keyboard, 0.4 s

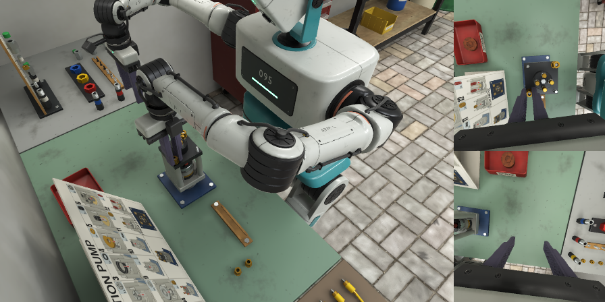R -307 623 785, 0 100 0, -60 0 80, 77. L -148 632 517, 0 100 0, 74 0 67, 14. Base. Camera 815, -1 76 65, 100 1 0

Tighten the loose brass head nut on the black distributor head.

L> e50 x14
